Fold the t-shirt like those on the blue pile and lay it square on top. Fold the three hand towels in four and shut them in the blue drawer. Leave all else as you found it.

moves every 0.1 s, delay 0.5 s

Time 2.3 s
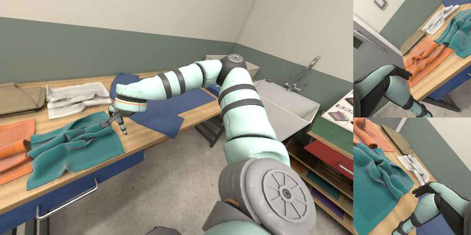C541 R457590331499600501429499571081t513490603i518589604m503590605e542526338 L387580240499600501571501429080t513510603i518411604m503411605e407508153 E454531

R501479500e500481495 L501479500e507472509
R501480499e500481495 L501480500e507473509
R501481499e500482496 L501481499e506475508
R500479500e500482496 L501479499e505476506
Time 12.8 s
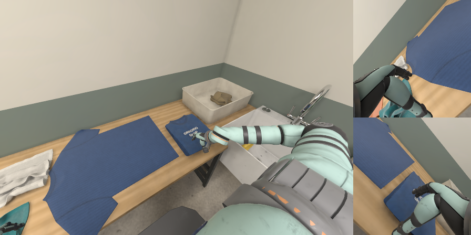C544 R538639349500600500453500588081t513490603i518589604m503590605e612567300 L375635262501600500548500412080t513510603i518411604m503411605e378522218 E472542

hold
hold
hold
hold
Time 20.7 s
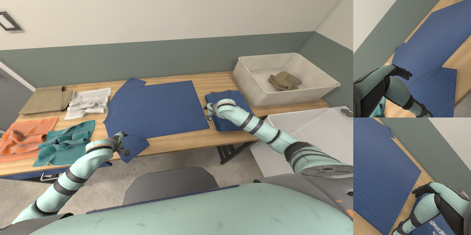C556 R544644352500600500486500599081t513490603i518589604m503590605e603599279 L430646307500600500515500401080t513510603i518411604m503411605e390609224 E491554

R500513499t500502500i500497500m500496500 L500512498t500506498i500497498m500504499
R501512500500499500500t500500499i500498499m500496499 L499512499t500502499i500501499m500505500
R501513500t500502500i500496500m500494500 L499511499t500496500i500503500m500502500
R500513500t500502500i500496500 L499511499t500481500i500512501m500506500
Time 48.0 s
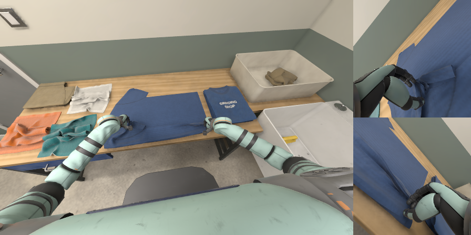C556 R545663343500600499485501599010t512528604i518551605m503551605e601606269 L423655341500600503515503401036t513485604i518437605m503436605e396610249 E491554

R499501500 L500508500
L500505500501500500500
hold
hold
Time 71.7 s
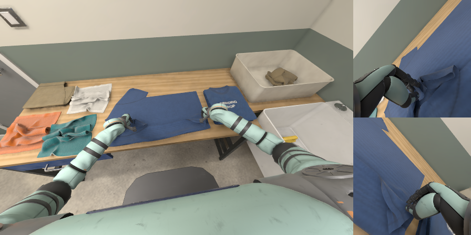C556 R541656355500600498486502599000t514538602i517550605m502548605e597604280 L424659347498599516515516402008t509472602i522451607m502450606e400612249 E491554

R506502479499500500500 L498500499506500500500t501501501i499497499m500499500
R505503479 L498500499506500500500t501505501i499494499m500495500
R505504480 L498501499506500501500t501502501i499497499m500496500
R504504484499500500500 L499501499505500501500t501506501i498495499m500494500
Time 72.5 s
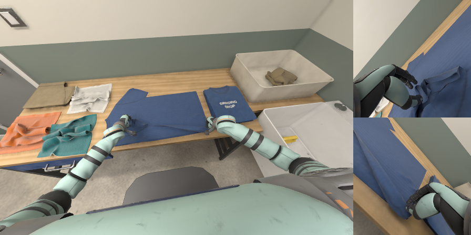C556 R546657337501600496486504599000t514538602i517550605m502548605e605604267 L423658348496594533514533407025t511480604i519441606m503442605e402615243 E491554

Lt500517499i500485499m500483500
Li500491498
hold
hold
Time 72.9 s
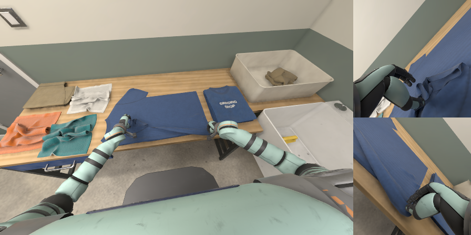C556 R547658332500600495486505599000t514538602i517550605m502548605e606603262 L423659348494592538513539409044t513488604i518432605m503432605e403616241 E491554

R500498501499500500500 L500500501
R500497503e501497508 L499502502
R499495505498500499500 L499504504
R499495506497500499500 L499504506
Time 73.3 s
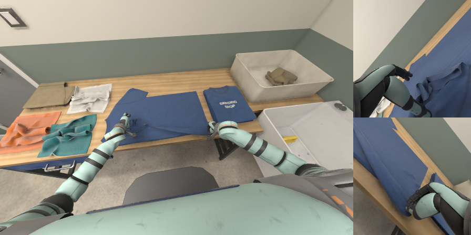C556 R547658332501600495486505599000t514538602i517550605m502548605e607603262 L423659348494592538514539409080t513509604i518413605m503412606e403616241 E491554

R499495507497500499500 L499503508
R499495508497500500500 L499501509
R499496508496500500500 L499499510
R499498508496500499500 L498498510
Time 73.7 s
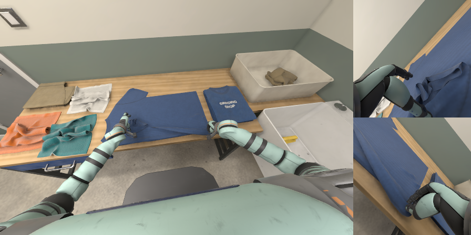C556 R547658333501600494486506599000t514538602i517550605m502548605e607603264 L423660349494592538514539409080t513510603i518415605m503410606e403616242 E491554

R498499509497500499500 L498498510
R498500509497500499500 L498498511
R499501508496500500500 L497498511
R499502508496500500500 L498498510
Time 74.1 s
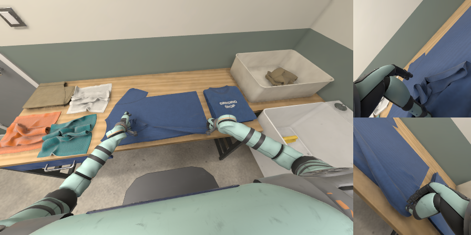C556 R547656336501599489486511598000t514538602i517550605m502548605e606602269 L422662352494592538514539409080t513510603i518415605m503410606e405616245 E491554

R499503507497500499500 L498498510
R499504507497500499500 L498498510
R499505506496500499500 L498497510
R498505505497500500500 L498497509e499493512
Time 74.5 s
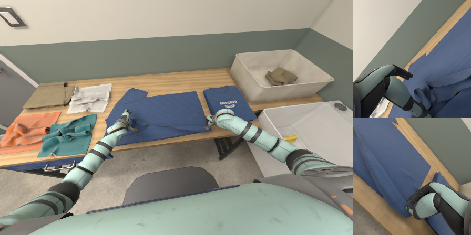C556 R546657340503599483486517598000t514538602i517550605m502548605e603602274 L421662357494592538514539409080t513511603i518415605m503410606e405614250 E491554

R499505504497500500500 L497497509
R499505504497500499500 L497497508
R499504503498500499500 L499498506
R500502501498500500500 L499498505
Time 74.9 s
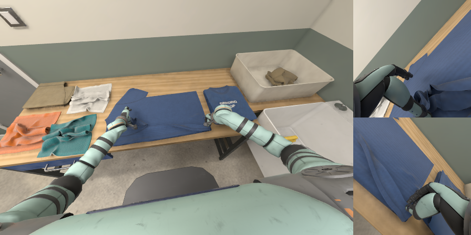C556 R546659343504597478486523596000t514538602i517550605m502548605e600601278 L420661362494592538514539409080t513511603i518415605m503410606e406613255 E491554

R500500500
hold
R500499499 L500498499
hold
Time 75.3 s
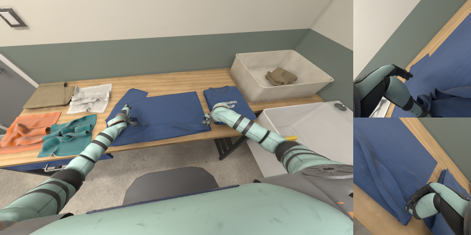C556 R545662345504596472486528595000t514538602i517550605m502548605e597602282 L419661367494592538514539409080t513511603i518415605m503410606e406611259 E491554

hold
hold
hold
hold
hold
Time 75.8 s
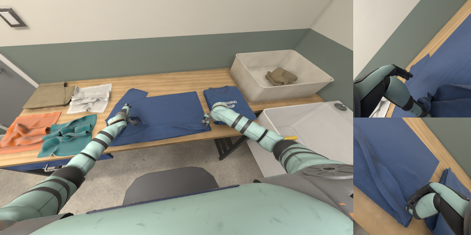C556 R545663346504595471486530594000t514538602i517550605m502548605e596602282 L419661368494592538514539409080t513511603i518415605m503410606e406610261 E491554

R500498499501500500500t503525486i499477489m502489495 L499498502
Rt502522489i499479491m502491496 L498498506
R500499499502500500500t501515493i499484494m501493497 L497498510
Rt499502499i499493497m500498498 L496498512
R500499500502500500500t498490502i500502500m499504500 L496498513
R500498500502500500500i501500500m500502500 L496498513
R500498499502500501500t498485502i501507500m500507500 L495498513
R500499499503500501500t499493501i500503500m500502500 L495498513
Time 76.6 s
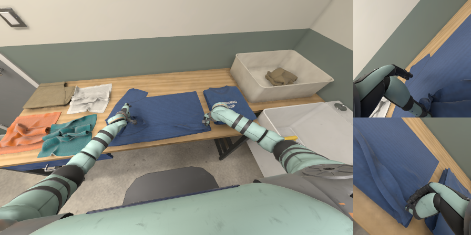C556 R545663346504596471486529595000t515538602i518550606m504548606e597602282 L419661370494592538514539409080t513511603i518415605m503410606e407610262 E491554

Rt500492500i500507500m500507500 L495498513
R499499499502499500500t500499500i500502500m500502500 L495497513
R499499499503499500500t500494500i500507500m500507500 L495497513
Rt500499500i500502500m500502500 L496497512
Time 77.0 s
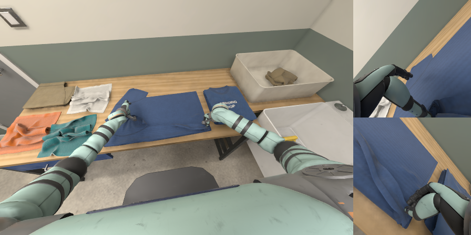C556 R545663346504597474486526596005t513532604i517550605m503550605e597602281 L417661376494592538513539409080t513511603i518415605m503410606e409607268 E491554

R500498499502501500500t500494500i500506500m500506500 L497497510
L497497507
hold
hold
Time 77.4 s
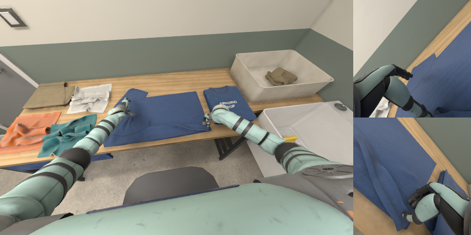C556 R545663346504597478485523596020t513523604i518556605m503556605e598603280 L415661382494592538514539409080t513511603i518415605m503410606e411603276 E491554

L499498499
hold
hold
hold
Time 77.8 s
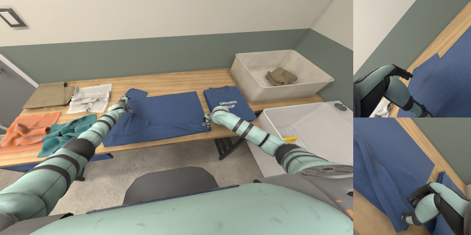C556 R545663346504598480486520597030t512519604i518561605m503561605e598603279 L413660387494592538514539409080t513511603i518415605m503410606e415598282 E491554

R500496499502500501500t500498500i500502500m500502500 L500496498
R500494498505499501500 L500493498499500499500
R499491497507500501500t500495500i500504500m500504500 L500491497498500499500
R498489497508500501500t500498500i500502500m500502500 L500490496497500500500
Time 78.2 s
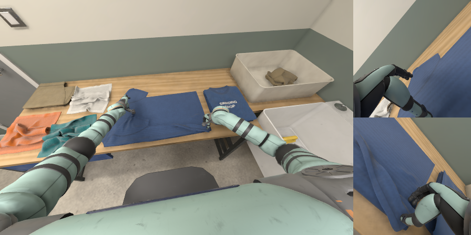C556 R545663346504598480486520597033t512517604i518562605m503562605e598603279 L413660387494592538514539409080t513511603i518415605m503410606e415598282 E491554

R498489496509500501500t500493500i500506500m500506500 L500489496497500500500
R497489496510500502500t500498500i500502500m500502500 L500488497497500499500
R496491496510500502500t501493500i500507500m500507500 L500489497497500499500
R494492496510500502500t501498500i500501500m500501500 L500489496497500499500
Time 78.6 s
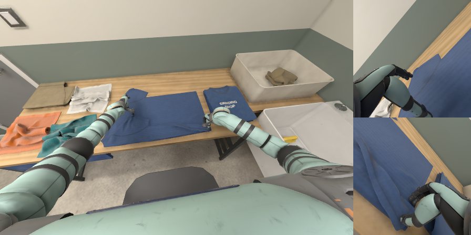C556 R545662346503599485485515598036t512515604i518564605m503564605e599603277 L413659387495593537514538408080t513511603i518415605m503410606e414598282 E491554

R491493496510500502500t500493500i500507500m500507500 L500489495497500499500
R490495496510500501500t500498500i500502500m500502500 L499489494497501500500e488493500
R490498495510500501500t500493500i500507500m500507500 L500490494497501500500
R490499496510500502500t500498500i500502500m500502500 L499491494496500499500
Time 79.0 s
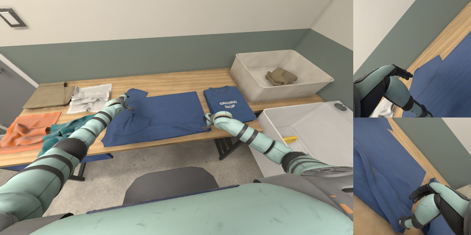C556 R544658346500600499485501599045t512511605i518568605m503568605e601604272 L413655386495594533514533407080t513511603i518415605m503410606e409597281 E491554

R491502496510500502500t500492500i500507500m500507500 L499491493496500499500
R493505496510500501500t500497500i500502500m500502500 L500491492497500499500
R495506497510500501500t500492500i500507500m500508500 L499492492497500499500
R497507497509500502500t500497500i500503500m500503500e495506489 L499492492497500500500
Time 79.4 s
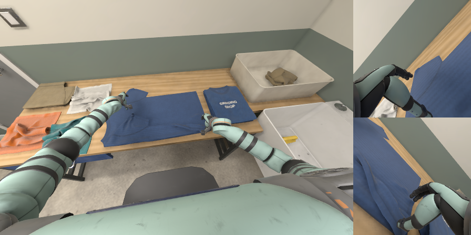C556 R540656345498599514485485598055t513506605i518573606m503573605e600607266 L413651384496596528514529405080t513511603i518415605m503410606e404595280 E491554

R498507497507500501500t500492499i500508499m500508499 L500493494498500500500
R499505498505500501500t500493499i500507499m500508500 L500495496498500500500
R500502499 L500497497
R500500499501500500500i500503499
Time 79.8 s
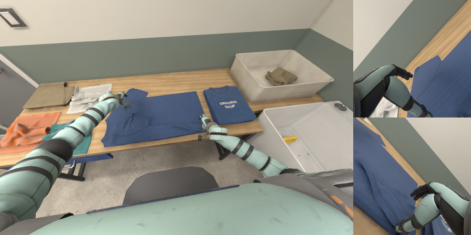C556 R536657344496596529486471594066t513500605i518579606m503579606e597612260 L413648381497597523514523404080t513511603i518415605m503410606e401593279 E491554

hold
hold
R500499503
R500499508
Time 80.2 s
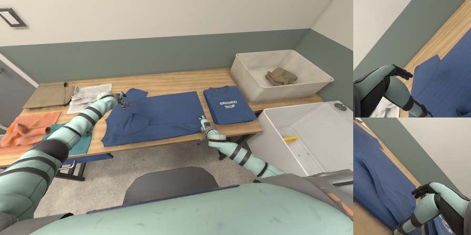C556 R536660344494592538486462591081t512491604i518588605m503587605e595614255 L412645379497598520514520403080t513511603i518415605m503410606e398592278 E491554

R500499513
R499499517
R500499519
R500498519
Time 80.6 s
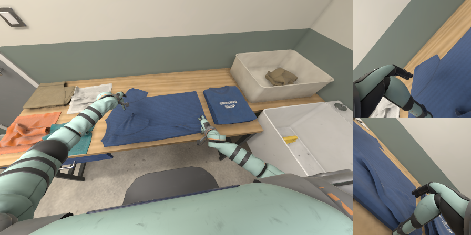C556 R536660344494592538486461591081t513490603i518587605m503590606e594614255 L412645379497598520514520403080t513511603i518415605m503410606e398592277 E491554

R501498520 L500498499
R502499520
R502499519e497495519
R502498520
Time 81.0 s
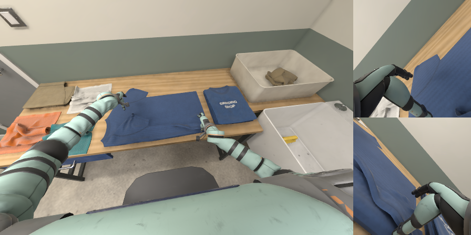C556 R535661351494592538486461591081t513490603i518587605m503590606e593614260 L412646379497598520514520403080t513511603i518415605m503410606e398592277 E491554

R502498520
R501498520
R501498520
R501498519
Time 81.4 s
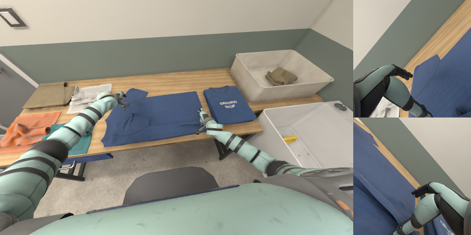C556 R536661360494592538486461591081t513490603i518587605m503590606e591613267 L412645379497598520514520403080t513511603i518415605m503410606e398592277 E491554

R501497518
R501497517
R500497514
R500498510
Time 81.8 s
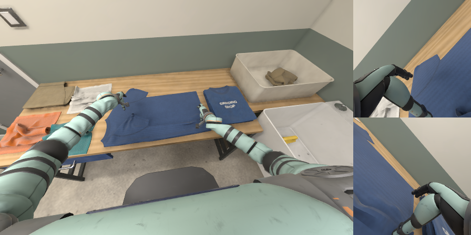C556 R536661369494592538486461591081t513490603i518587605m503590606e589611275 L412646379497598520514520403080t513511603i518415605m503410606e398592277 E491554

R500498505
hold
hold
hold
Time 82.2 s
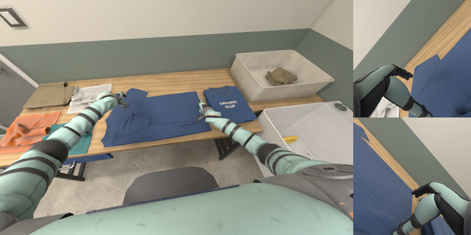C556 R537661377494592538486461591081t513490603i518587605m503590606e586609281 L412646379497598520514520403080t513511603i518415605m503410606e398592277 E491554

hold
hold
hold
hold
hold
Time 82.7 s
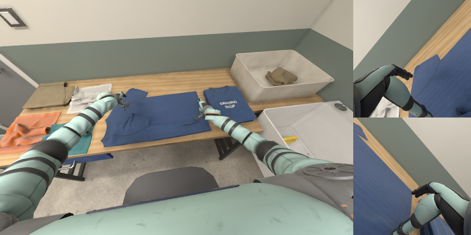C556 R537660380494592538486461591081t513490603i518587605m503590606e585608284 L412646379497598520514520403080t513511603i518415605m503410606e398592277 E491554

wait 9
L500498499
Re502501503 Le499502501
R500498499e504503503 L500497499e497505501
Re505506503 Le496507500
R501497499e506508503 Le495508501
Re506510503 Le494510501
Re507511503 Le494511501
Re507512504 L500497499e493512501
Re507513505 Le492514502
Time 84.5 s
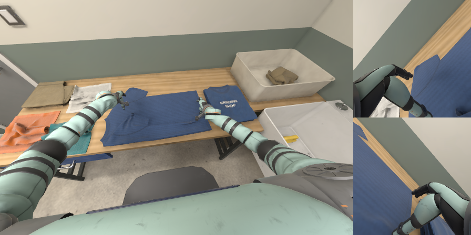C556 R537658379494592538486461591081t513490603i518587605m503590606e586607284 L412643378497598520514520403080t513511603i518415605m503410606e397591277 E491554

Re508515505 Le492515502
Re508515505 Le491515503
Re507515506 Le492515503
Re506515506 Le492514504
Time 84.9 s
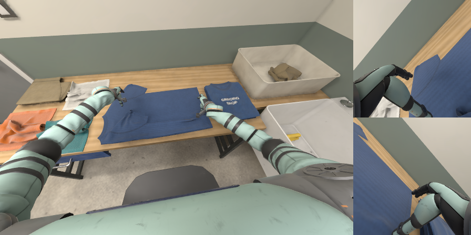C557 R537652377494592538486461591081t513490603i518587605m503590606e589605283 L413637377497598520514520403080t513511603i518415605m503410606e395589275 E491554

Re506515506 L500497499e492514504
Re506516507 Le493515504
Re506516507 Le493515505
Re505516508 Le493515506
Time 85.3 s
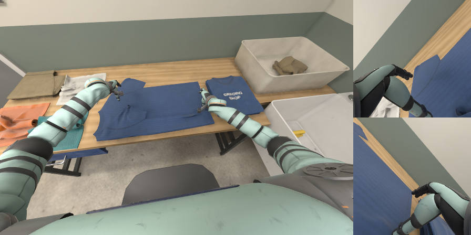C559 R538643374494592538486461591081t513490603i518587605m503590606e594602281 L413628373497598520514520403080t513511603i518415605m503410606e392586272 E491554

Re505516508 Le493515506
Re504516509 L500498499e493514506
Re504515509 Le494514507
Re503514508 L500499499e495512506
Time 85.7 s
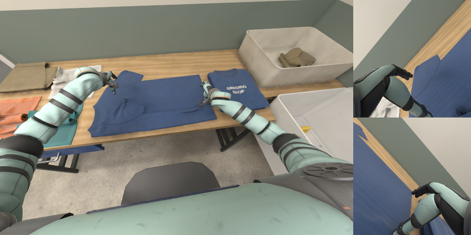C561 R538632370494592538486461591081t513490603i518587605m503590606e597599279 L414617369497598520514520403080t513511603i518415605m503410606e389583269 E491554

R500499499e502512507 Le496510506
R500499499e501509507 Le497509505
Re501508506 Le498508504
R500499499 L500499499
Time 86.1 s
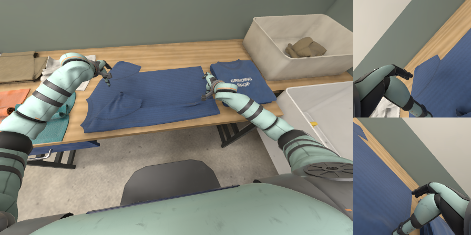C563 R539622365494592538487461591081t513490603i518587605m503590606e601596277 L415607364497598520514520403080t513511603i518415605m503410606e386579267 E491554

R500500499e499504503 Le500504502
Re499503503
hold
hold
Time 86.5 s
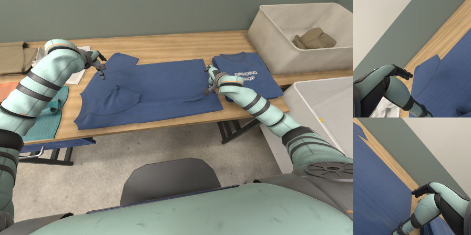C565 R540614361494592538487461591081t513490603i518587605m503590606e603593276 L416599360497598520514520403080t513511603i518415605m503410606e384576265 E491554

hold
hold
hold
B504500500
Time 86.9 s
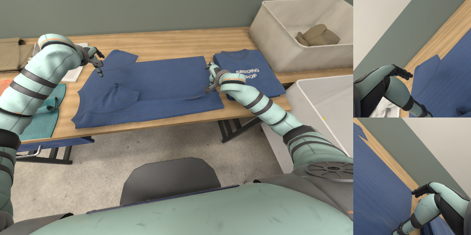C565 R540612360494592538487461591081t513490603i518587605m503590606e604593276 L416597359497598520514520403080t513511603i518415605m503410606e384576265 E491554

B515500500
B530500500
B541500500
B545500500
B541500500
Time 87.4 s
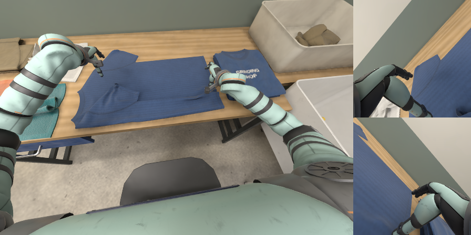C565 R540612360494592539487461591081t513490603i518587605m503590606e604593276 L416597359497598520514520403080t513511603i518415605m503410606e384576265 E491554

B531500500
B516500500
hold
hold
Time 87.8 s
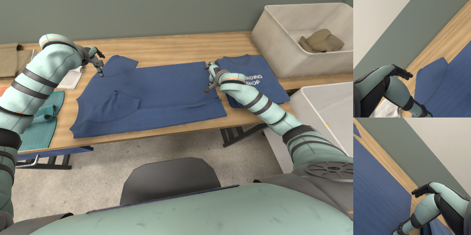C565 R540613361494592538487461591081t513490603i518587605m503590606e604593274 L416597360497598520514520403080t513511603i518415605m503410606e384576263 E491554

hold
hold
hold
hold
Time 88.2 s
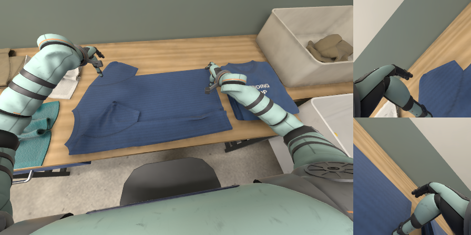C566 R540613358494592538487461591081t513490603i518587605m503590606e605593273 L416597358497598519514520403080t513511603i518415605m503410606e384575262 E491554

hold
hold
hold
hold
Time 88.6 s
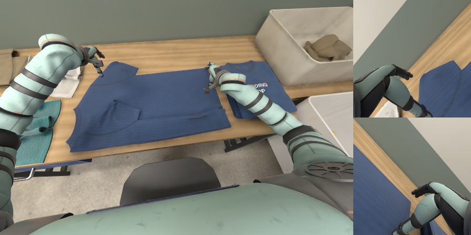C565 R540612360494592538487461591081t513490603i518587605m503590606e604593276 L416597360497598520514520403080t513511603i518415605m503410606e384576265 E491554

hold
hold
R500497501498500500500t500501501i500501500m500498500 L500500502499500500500t500498501i500498500m500502500
R499496504496500499500t500505501i500498500m500497499 L500501506498500500500t500495502i500501500m500503500
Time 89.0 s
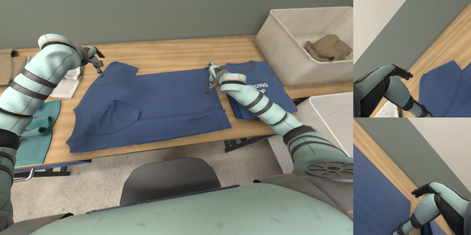C565 R540612360494592539487461591081t513490603i518587605m503590606e604593276 L416597359497598520514520403080t513511603i518415605m503410606e383576265 E491554

R499495508494500499500i500497500m500495499 L499504511497500500500m500505500
R499495510492500499500t500506501i500495500m500496500 L499505514496500499500t500495501i500505500
R499495510492500499500i500496500m500495500 L500506514496500499500t500495500i500504500m500504500
R499494510492500499500t500505500i500495500m500494500 L500506514497500500500t500495500i500504500m500504500
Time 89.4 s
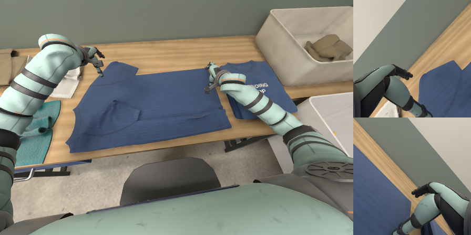C565 R540612360494592538487462591081t513490603i518587605m503590606e604593276 L416597359497598519514520403080t513511603i518415605m503410606e384576265 E491554

R498494510492500499500t500502500i500495500 L499505514497500500500t500496500i500504500m500504500
R498494510492500499500t500504499i500495500m500495500 L499505514496500499500t500496500i500504500m500506500
R499494510492500498500t500507499i500495500m500495500 L499506514496500499500t500496500i500504500
R499494510492500498500t500505500i500495500m500495500 L500506514496500500500t500493500i500504500m500506500
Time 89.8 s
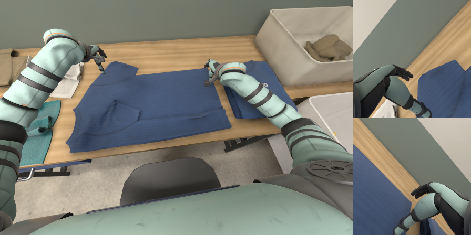C565 R539611364496596528486471595076t513495604i518582605m503585605e602590281 L415600365498599514514514402076t513505605i518418606m503415606e387575269 E491554

R498495510492501499500t500505500i500495500m500495500 L499505514496500500500t500496500i500504500m500505500
R498495510492501499500t500505500i500495500m500495500 L499505513497500500500t500496500i500504500m500507500
R499495508493500499500t500504500i500495500m500495500 L500504511497500500500t500496500i500504500
R499495505495500499500t500504500i500496500m500495500 L500502508498500500500i500504500m500505500
